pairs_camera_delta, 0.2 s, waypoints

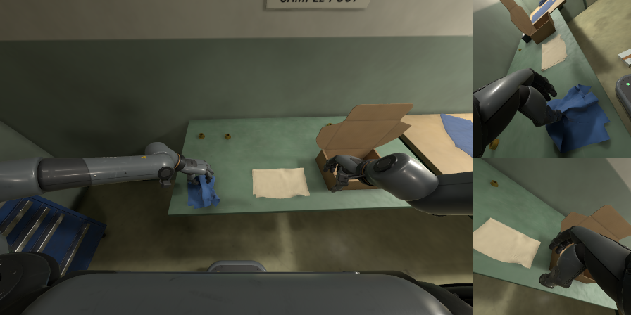R 321 72 532, -2 62 78, 16 -77 61, 60, tips 17 9 123, 27 85 125, 6 86 124, -16 85 121. L -149 100 674, 0 61 79, -95 24 -19, 31, tips 17 -23 123, 26 -70 124, 6 -70 125, -15 -71 121. Base. Head 0 52. Camera 685, 0 -61 -79

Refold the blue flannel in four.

R: position x=+0 y=+0 z=+0 grip=-1 thumb thumb_x=+0 thumb_y=+0 thumb_z=+0 index index_x=+0 index_y=+0 index_z=+0 middle middle_x=+0 middle_y=+0 middle_z=+0 ring ring_x=+0 ring_y=+0 ring_z=+0 | L: position x=-26 y=-10 z=-7 rotation rx=+0.0 ry=-5.1 rz=-6.5 grip=+1 thumb thumb_x=+0 thumb_y=+0 thumb_z=+0 index index_x=+0 index_y=-1 index_z=+0 middle middle_x=+0 middle_y=+0 middle_z=-1 ring ring_x=+0 ring_y=+0 ring_z=+0 | base forward=+0 left=+0 turn_left=+0.0
